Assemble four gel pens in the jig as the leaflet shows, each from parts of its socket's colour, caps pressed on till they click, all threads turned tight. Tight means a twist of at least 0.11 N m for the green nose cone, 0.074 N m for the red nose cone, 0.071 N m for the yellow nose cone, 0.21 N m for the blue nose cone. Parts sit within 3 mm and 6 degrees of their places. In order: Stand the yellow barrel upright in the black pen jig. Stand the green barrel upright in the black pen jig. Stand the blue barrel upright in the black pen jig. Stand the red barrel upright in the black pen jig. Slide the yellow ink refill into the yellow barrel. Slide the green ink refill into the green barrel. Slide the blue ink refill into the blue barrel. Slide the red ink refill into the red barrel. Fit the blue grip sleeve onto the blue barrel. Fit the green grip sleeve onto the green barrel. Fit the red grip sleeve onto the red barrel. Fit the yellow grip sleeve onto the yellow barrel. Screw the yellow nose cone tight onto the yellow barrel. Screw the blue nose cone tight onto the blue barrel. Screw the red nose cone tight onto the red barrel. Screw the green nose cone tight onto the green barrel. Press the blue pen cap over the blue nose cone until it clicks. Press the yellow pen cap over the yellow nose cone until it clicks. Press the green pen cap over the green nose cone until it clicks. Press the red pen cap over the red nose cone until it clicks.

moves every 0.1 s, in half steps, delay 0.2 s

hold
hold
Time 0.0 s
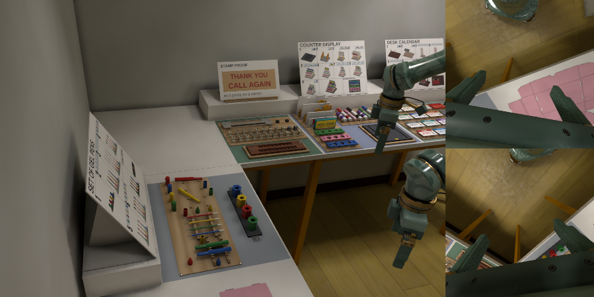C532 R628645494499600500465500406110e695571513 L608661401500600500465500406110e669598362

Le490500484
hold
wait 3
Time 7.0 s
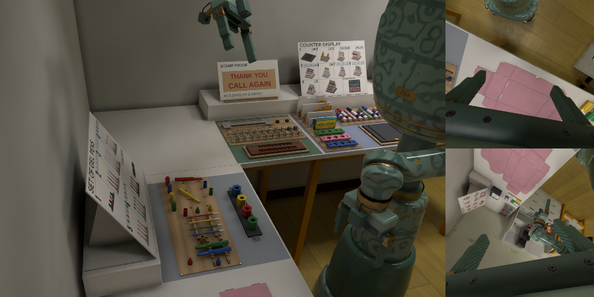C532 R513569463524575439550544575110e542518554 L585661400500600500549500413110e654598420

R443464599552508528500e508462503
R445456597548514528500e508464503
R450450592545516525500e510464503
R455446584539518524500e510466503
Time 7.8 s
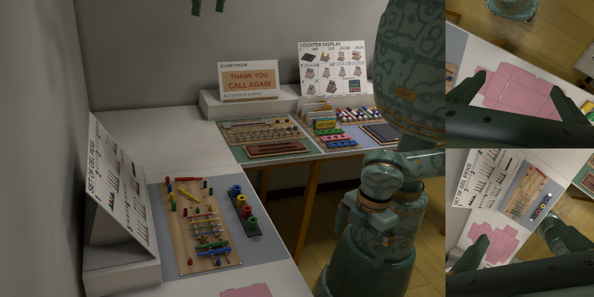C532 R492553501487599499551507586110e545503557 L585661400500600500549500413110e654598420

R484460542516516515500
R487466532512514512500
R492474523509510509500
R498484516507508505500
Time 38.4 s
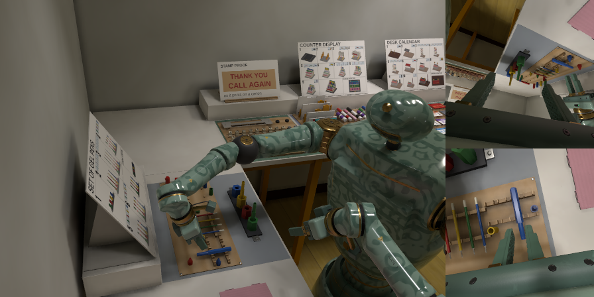C532 R495713450540591511526500403020e525655494 L564680437467570563412500453080e621666346

R502544500500500498500
R500544500
R500534500
R500520500
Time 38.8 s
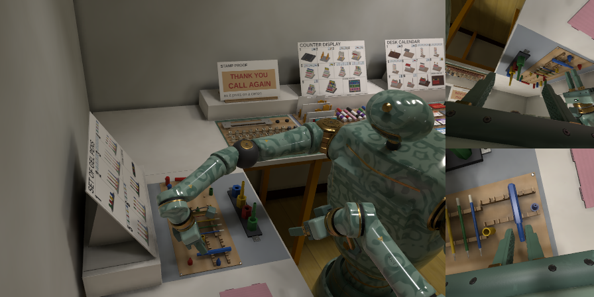C532 R495719450541591511526500403020e525659493 L564680437467570563412500453080e621666346

R500508500
hold
hold
R502498500500500500488
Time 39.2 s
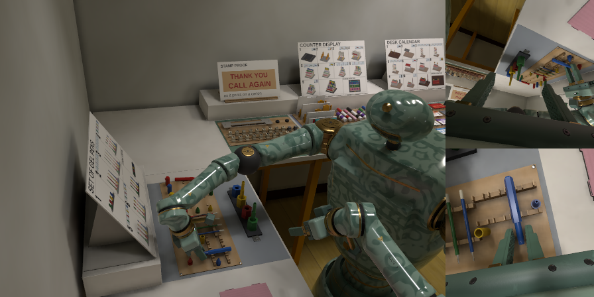C532 R495724450541590511526500403020e527662490 L564680437467570563412500453080e621666346

hold
hold
hold
R500500502
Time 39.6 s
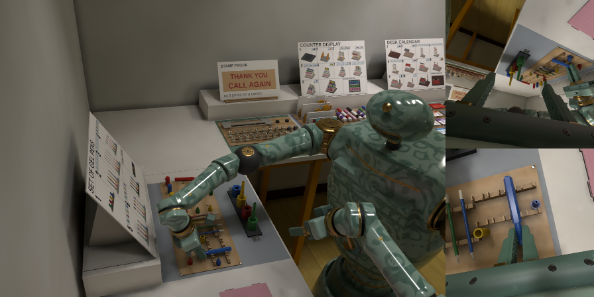C532 R495724450541590511526500403010e527662490 L564680437467570563412500453080e621666346

R500500502500500502497
hold
hold
hold
R502484500
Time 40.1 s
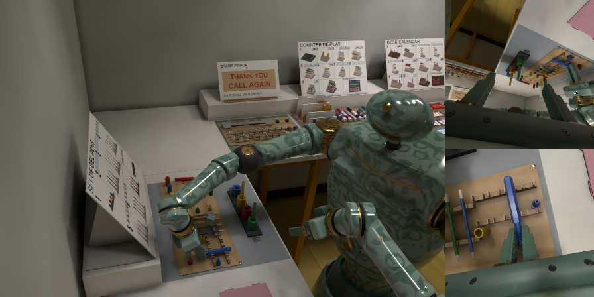C532 R495725450541591511526500403010e526662491 L564680437467570563412500453080e621666346

R502468502498498500500
R504450511493492495500
R513442524485480490500
R523444550472458484500
R531454575457438475500
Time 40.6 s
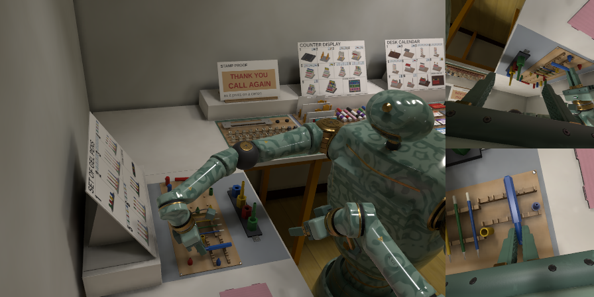C532 R496719451541590510528498404010e525659494 L564680437467570563412500453080e621666346

R537460591446428472500
R541462593439426473500
R543462593435428474500
R541462593431430475500
